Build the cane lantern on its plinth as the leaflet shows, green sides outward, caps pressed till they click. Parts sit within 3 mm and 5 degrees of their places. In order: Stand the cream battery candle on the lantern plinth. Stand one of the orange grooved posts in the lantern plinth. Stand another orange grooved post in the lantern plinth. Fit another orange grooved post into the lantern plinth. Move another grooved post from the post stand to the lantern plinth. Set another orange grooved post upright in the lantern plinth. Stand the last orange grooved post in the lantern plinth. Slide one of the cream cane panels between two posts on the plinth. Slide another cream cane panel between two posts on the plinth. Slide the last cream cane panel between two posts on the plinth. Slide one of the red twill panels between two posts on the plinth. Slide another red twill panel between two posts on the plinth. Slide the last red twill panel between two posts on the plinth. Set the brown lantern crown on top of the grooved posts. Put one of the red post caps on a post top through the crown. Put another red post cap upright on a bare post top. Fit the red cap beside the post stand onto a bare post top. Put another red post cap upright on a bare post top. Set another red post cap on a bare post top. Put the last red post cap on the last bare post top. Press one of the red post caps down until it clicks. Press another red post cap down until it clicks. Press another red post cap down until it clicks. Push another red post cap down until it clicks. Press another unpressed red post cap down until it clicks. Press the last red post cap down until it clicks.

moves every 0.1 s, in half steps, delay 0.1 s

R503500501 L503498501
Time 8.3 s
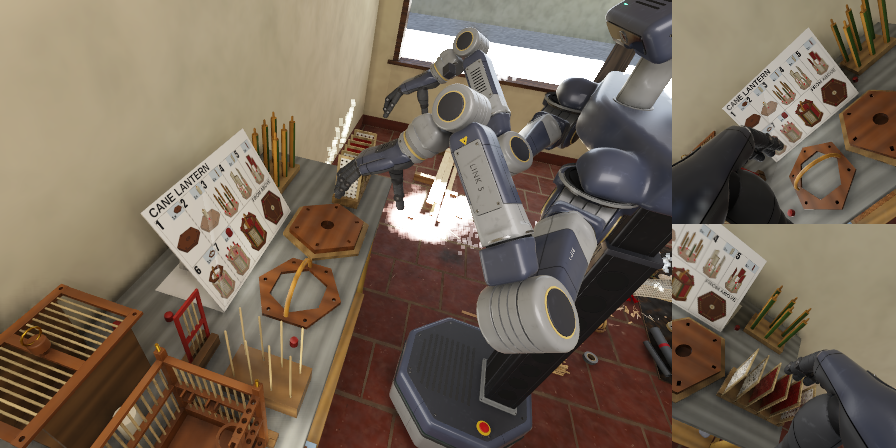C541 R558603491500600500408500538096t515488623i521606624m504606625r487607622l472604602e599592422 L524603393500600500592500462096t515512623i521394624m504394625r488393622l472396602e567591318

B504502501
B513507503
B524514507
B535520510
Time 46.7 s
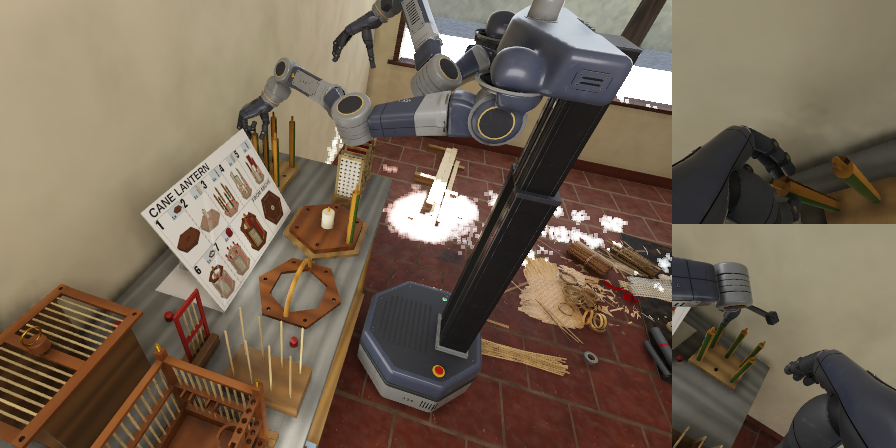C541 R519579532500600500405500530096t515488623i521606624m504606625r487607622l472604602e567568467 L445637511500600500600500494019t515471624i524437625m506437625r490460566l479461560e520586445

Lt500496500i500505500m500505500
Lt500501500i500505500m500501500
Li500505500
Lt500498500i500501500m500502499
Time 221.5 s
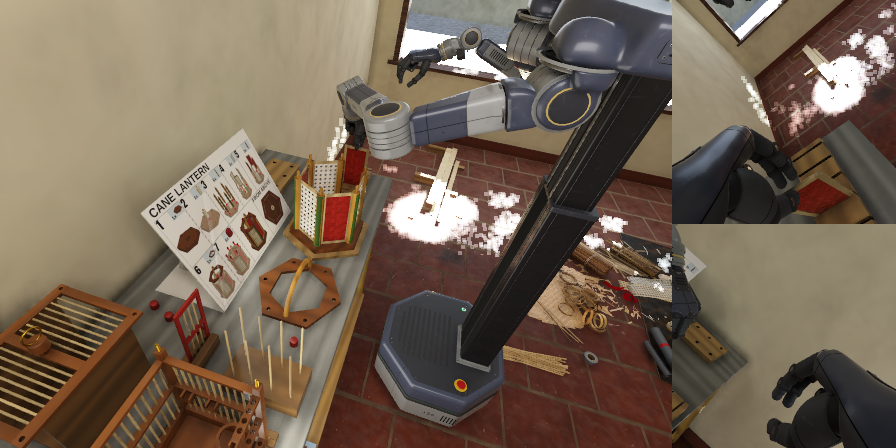C541 R570602567464593505407464509019t515530624i524564626m507564625r490540566l478539559e685595547 L529639513501600500471501404007t515465624i524442625m506443626r490460566l478461559e536576416

L504516500i500505500m500505500
L504506500t500496500i500505500m500505500
Lt500497499i500501499m500502499
Lt500492497i499502498m500502497r500500498l501499498
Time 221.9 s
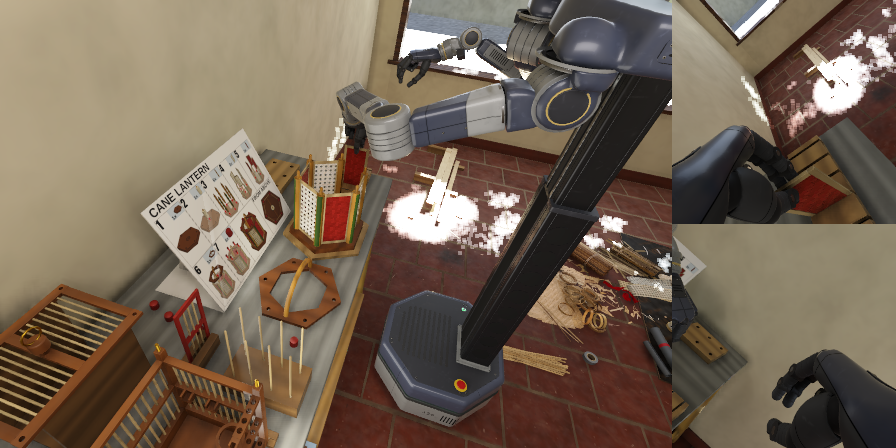C541 R570602567464593505407464509019t515530624i524564626m507564625r490540566l478539559e685595547 L529642513500600501471501404001t515463625i524447626m506447626r490460566l478461559e537577416

Lt501491496m500503497r500500497
Lt501491497i499504499m500505498l501499497
Lr500500497
Lr500500497l500500498
Lm499505498r500500497l500500498
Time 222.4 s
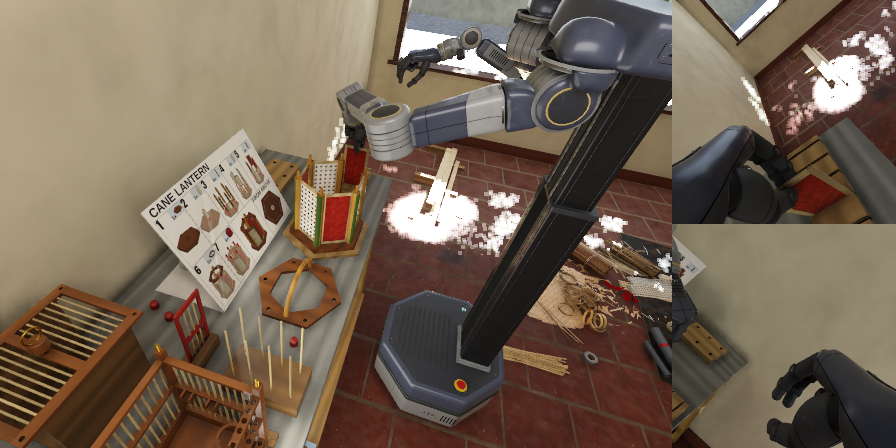C541 R570602567464593505407464509019t515530624i524564626m507564625r490540566l478539559e685595547 L529642513500600501471501404000t515462624i524447625m507447626r490460562l479460556e537577416

hold
L503498501r500500497l500499498
L503484501
L504468500r500499497l500499498
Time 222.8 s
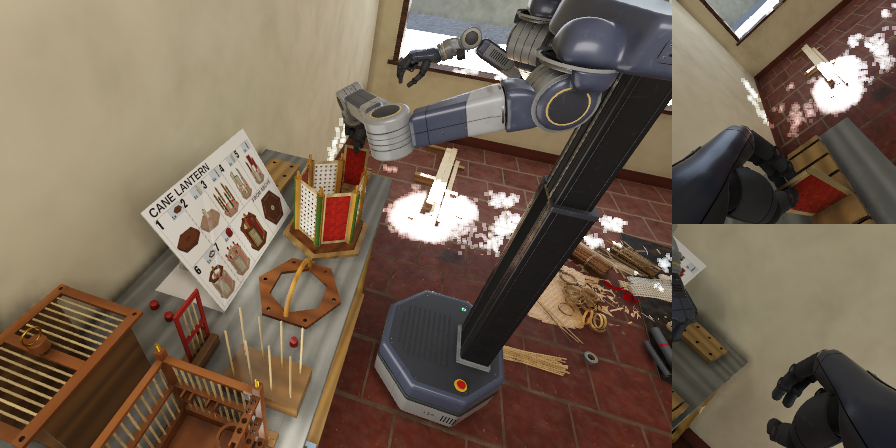C541 R569602567464593505407464509019t515530624i524564626m507564625r490540566l478539559e685595547 L529641513501600500470501404000t515462624i524447625m506447626r490460559l479459553e536576416

L504456498498502501500
L504450494
L501436476500506500500r499499499l500499499
L498422455500510500500e490472450
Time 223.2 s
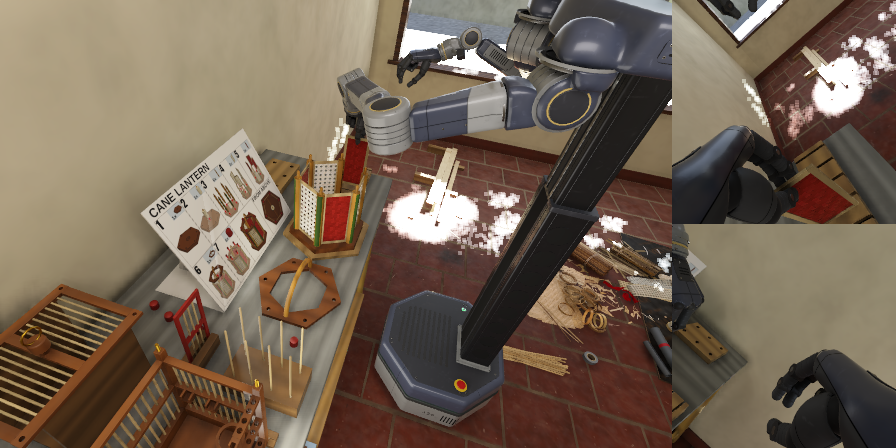C541 R570602568464593505407464509019t515530624i524564626m507564625r490540566l478539559e685595547 L529631512500600500469500405000t515462624i524447625m506447626r490459557l478459552e535573415

L497410441500516500500e490468446
L496406434500524500500e494470446
L495404432502530499500e497472451
L495402432502534499500e498470460
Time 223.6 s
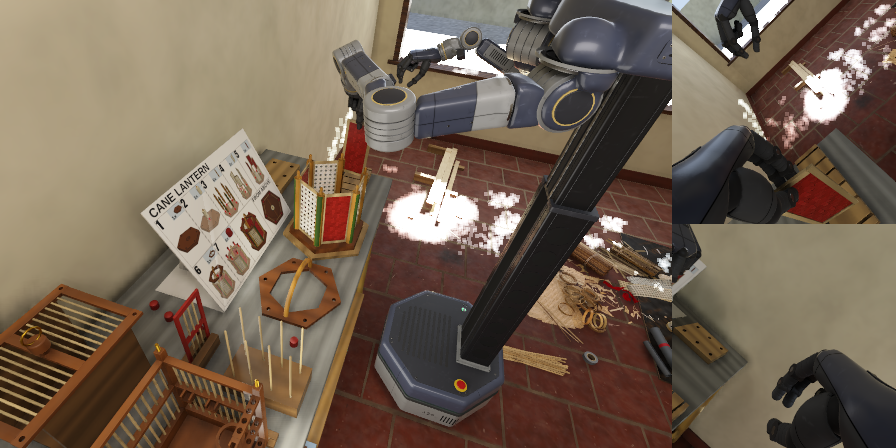C541 R570602567464593505407464509019t515530624i524564626m507564625r490540566l478539559e685595547 L527609496500600502453502412000t515462624i524447625m506447626r490458556l478458551e533563402

L496402434500536500500e500472470
L494404435500534500500e500466474
L493408433499528498500e502466473
L496414434501522497500e504474472
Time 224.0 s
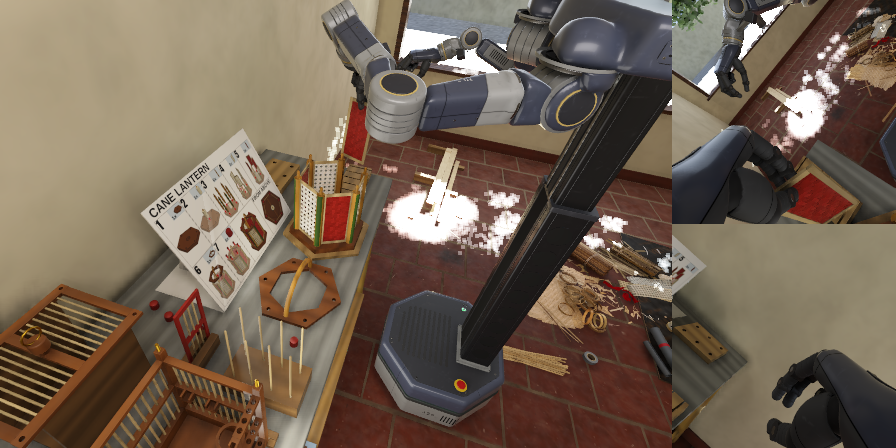C541 R570602568464593505407464510019t515530624i524564626m507564625r490540566l478539559e685595547 L525591483500600503435502424000t515462624i524447625m506447626r490458556l478458551e533556396

L498446444499518498500e505488476
L499486461499512498500e504504483
L499512483e502514490
L501524497498502501500
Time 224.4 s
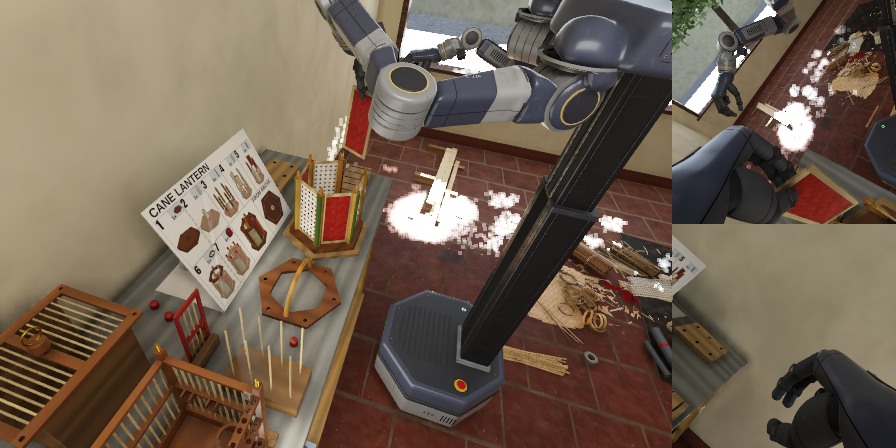C541 R570602567464593505407464509019t515530624i524564626m507564625r490540566l478539559e685595546 L524581472501600503427503432000t515462624i524447625m506447626r490458556l478458551e533552391

L503518503
hold
hold
hold
hold
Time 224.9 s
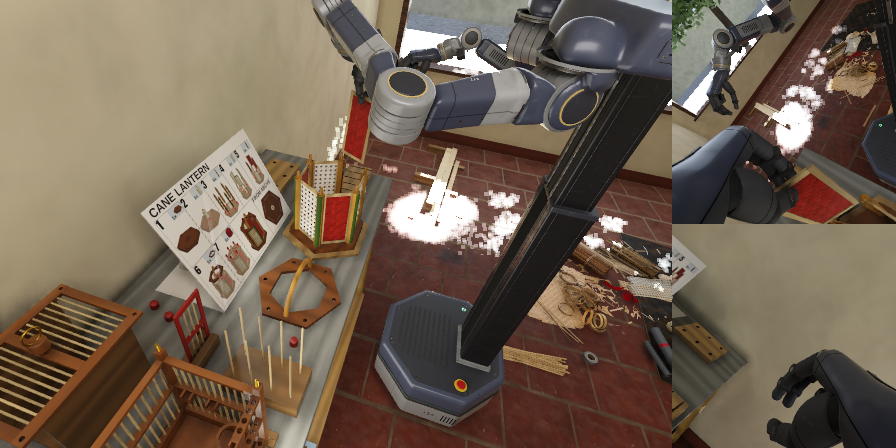C541 R570602568464593505407464509019t515530624i524564626m507564625r490540566l478539559e685595547 L523584472501600503426503432000t515462624i524447625m506447626r490458556l478458551e534553390

L503502501501502497500
L501502502502504495500
L499502503503506492500
L500502500501506493500
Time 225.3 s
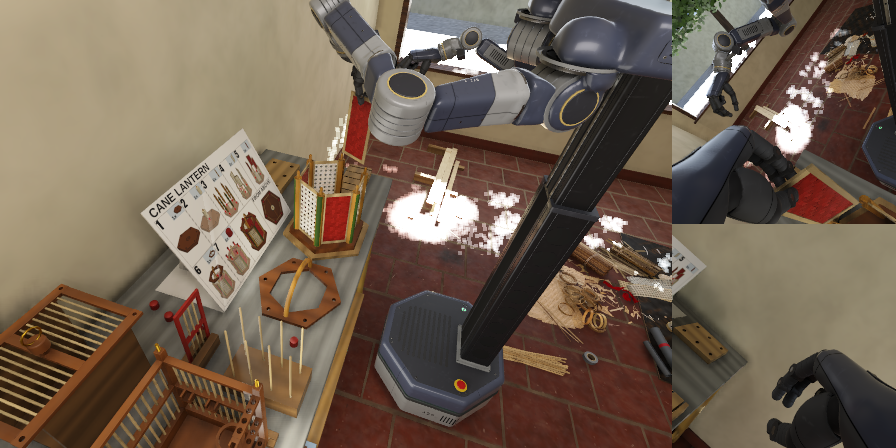C541 R570602567464593505407464509019t515530624i524564626m507564625r490540566l478539559e685595547 L523584472503600504426505433000t515462624i524447625m506447626r490458556l478458551e534554391

L503504501
L505508502500500500500
L504514500
L504518500
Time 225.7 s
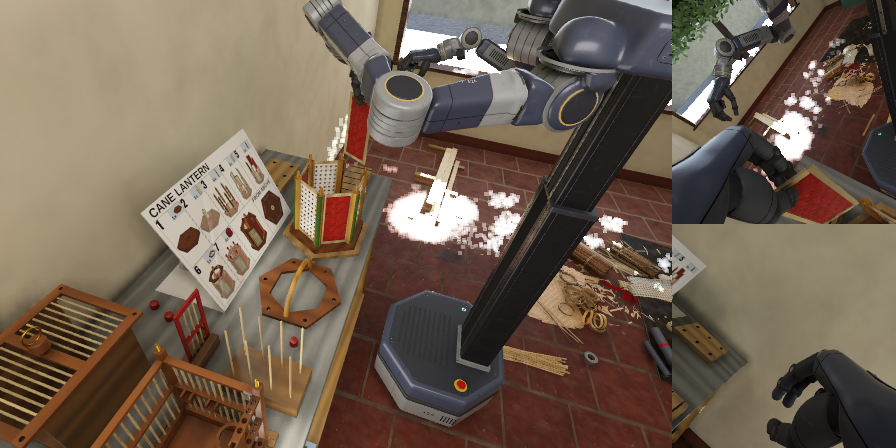C541 R570602567464593505407464509019t515530624i524564626m507564625r490540566l478539559e685595547 L523586472507600504424508435000t515462624i524447625m506447626r490458556l478458551e533556392

L505518502
L503518503
L503516503
L505514502
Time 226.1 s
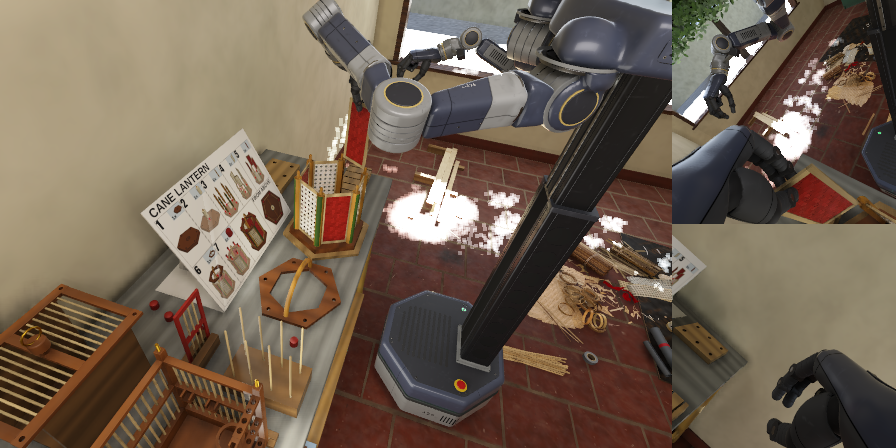C541 R570602567464593505407464509019t515530624i524564626m507564625r490540566l478539559e685595547 L523590471507600504424508435000t515462624i524447625m506447626r490458556l478458551e534558391

L505508502
hold
hold
hold
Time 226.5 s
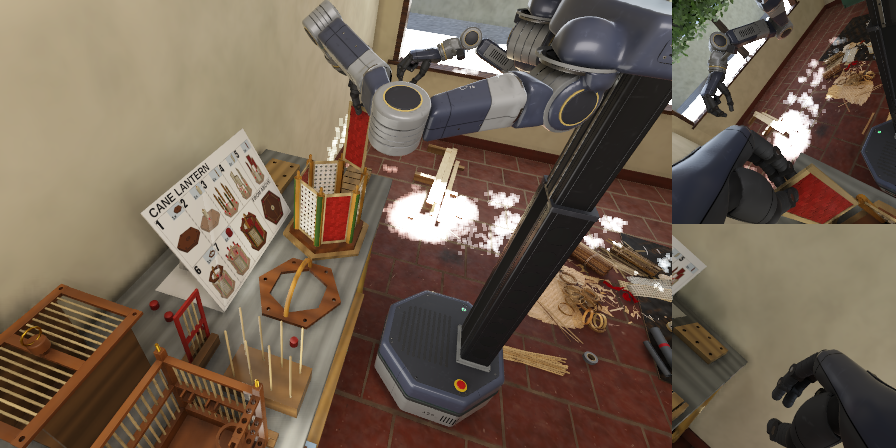C541 R570602567464593505407464509019t515530624i524564626m507564625r490540566l478539559e685595547 L523591471507600504424508435000t515462624i524447625m506447626r490458556l478458551e534559391

hold
L505500502
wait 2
L505502502
L507506501
L505508502
L505508502e500502500
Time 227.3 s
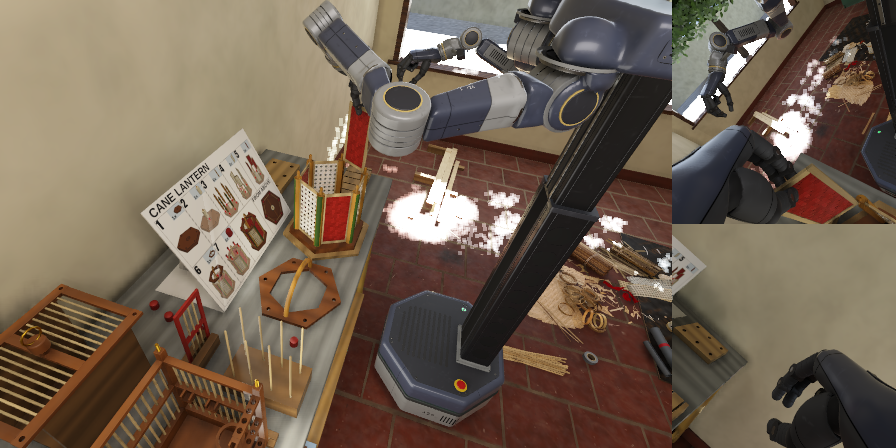C541 R570602567464593505407464509019t515530624i524564626m507564625r490540566l478539559e685595547 L523591471507600504424508435000t515462624i524447625m506447626r490458556l478458551e534559391

hold
hold
hold
L503528503500500500500
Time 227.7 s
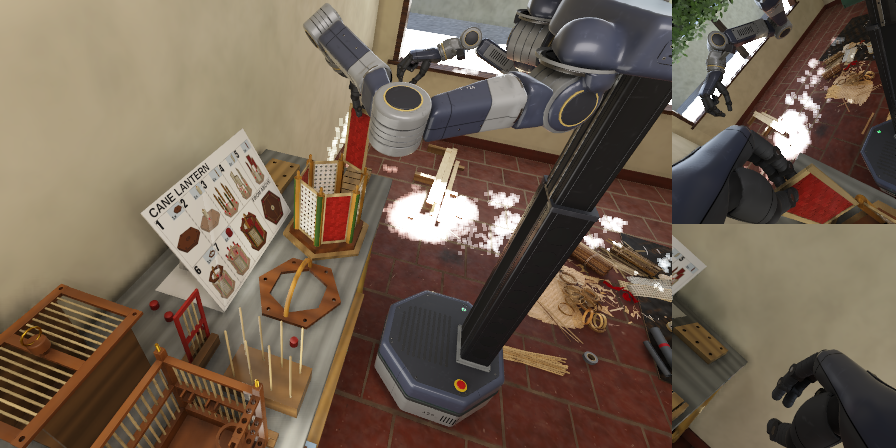C541 R570602567464593505407464509019t515530624i524564626m507564625r490540566l478539559e685595547 L523592471507600504424508435000t515462624i524447625m506447626r490458556l478458551e534559391

L502556504
L501572502e507540501
L503580501e507538501
L505582502e508540503
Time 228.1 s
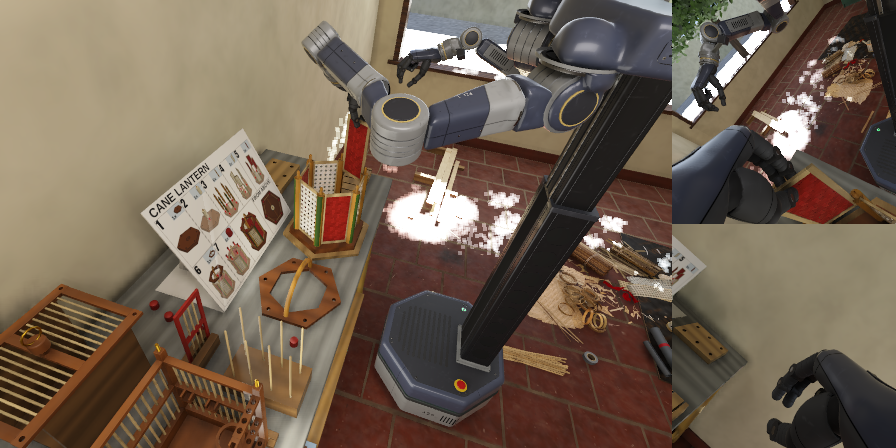C541 R569602567464593505407464509019t515530624i524564626m507564625r490540566l478539559e685595547 L523604472507600505424508436000t515462624i524447625m506447626r490458556l478458551e535566390

L505582502e509542507
L504582500e510542509
L504582500e511540511
L504578500e510536513
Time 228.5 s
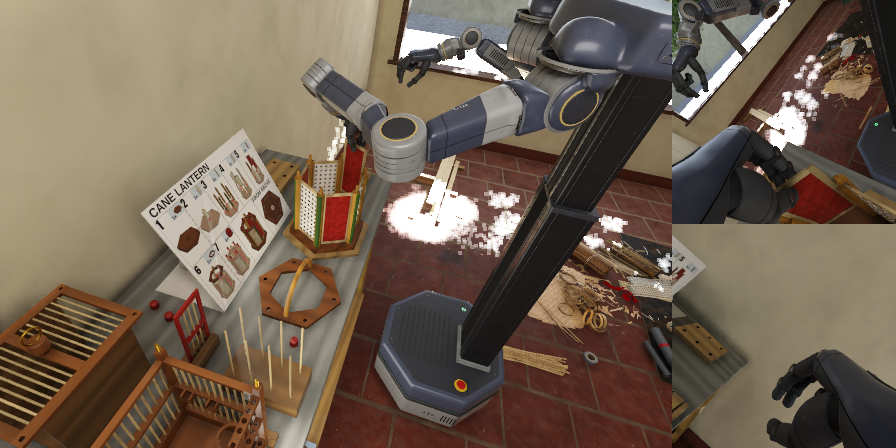C541 R570602567464593505407464509019t515530624i524564626m507564625r490540566l478539559e685595547 L523623472507600504424508436000t515462624i524447625m506447626r490458556l478458551e538575391

L505568502e508530514
L505548502
L504528500t501494498i500502499m500504498r500499499
L504514500t500498500i500501500m500501500r500499500
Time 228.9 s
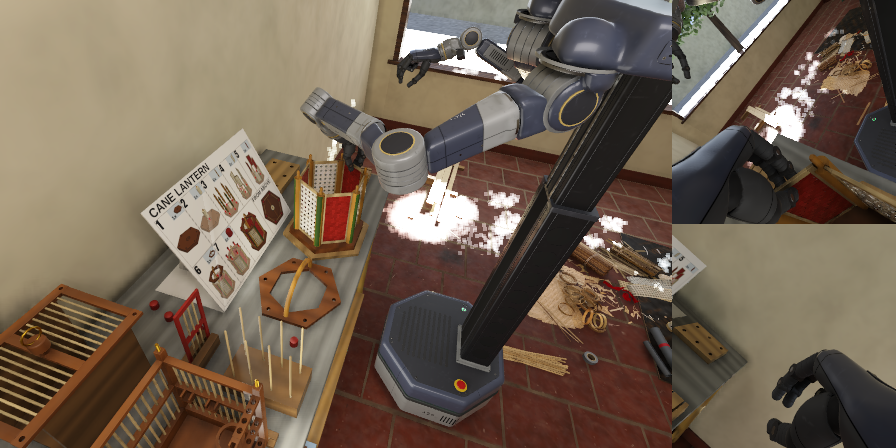C541 R570602568464593505407464510019t515530624i524564626m507564625r490540566l478539559e685595547 L523635472507600505424508436000t515462624i524447625m506448626r490458556l478458551e539580392

L505508502t500501500i500499500m500499500r500501500
Lt500502500i500498500m500498500r500501500
Lt500503500i500497500m500496500
Lt500504500i500496500m500495500
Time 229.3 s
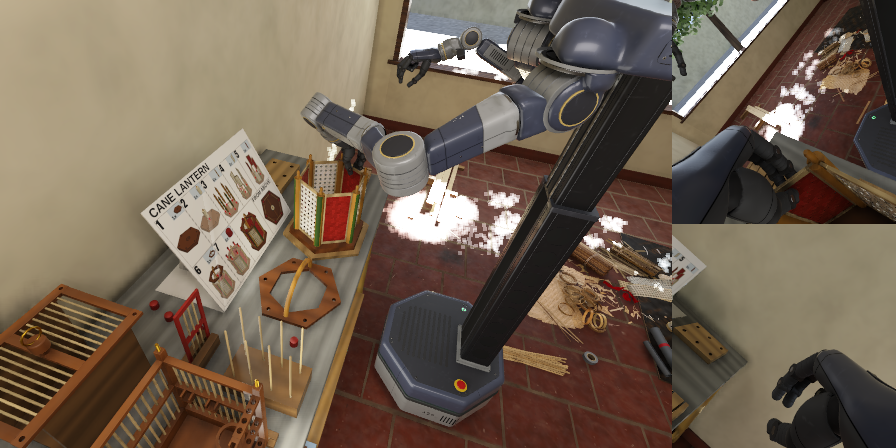C541 R570602567464593505407464509019t515530624i524564626m507564625r490540566l478539559e685595547 L523637472507600505424508435004t516464624i524445625m507446626r490459556l478458551e539580392

Lt500506500i500492500m500491500r500501502l501502502
Lt500504500r500501506l500501503
L504500500r500501505l500502505
hold
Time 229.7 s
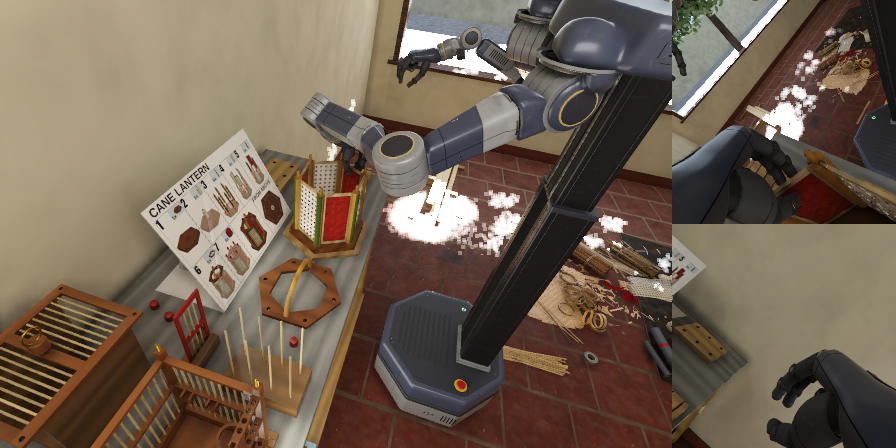C541 R570602567464593505407464509019t515530624i524564626m507564625r490540566l478539559e685595547 L523637472507600505424508435017t515470624i524437625m507437626r490460560l478459554e539580392

Lr500499504
L504484500r500500504l501500502
L504460500t500501500i500499500m500499500r500500502
L496444484500492500500t500506500i500494500m500494500r500500502l500500502
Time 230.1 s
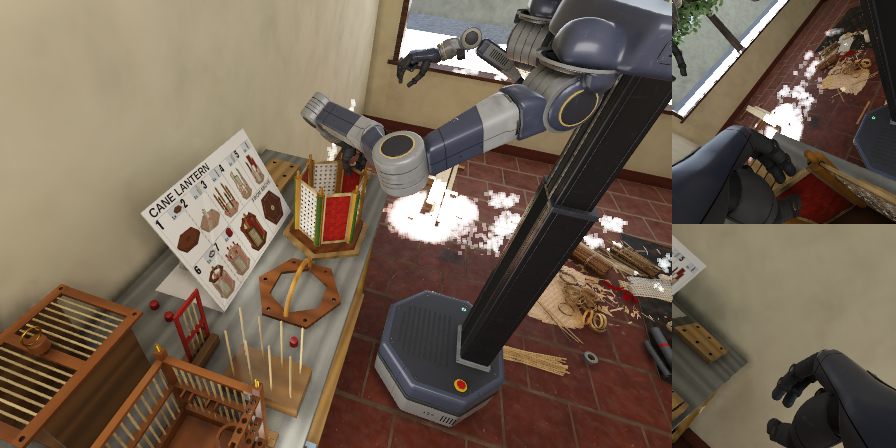C541 R569602567464593505407464509019t515530624i524564626m507564625r490540566l478539559e685595547 L523634472507600505424508436018t515470624i524437625m507436626r490460565l478461557e539579391

L485438461500484500500r500500501l500500502e502474458
L474446428498468501500e515476428
L465458406498452501500e533488410
L463470403498442501500e546498409
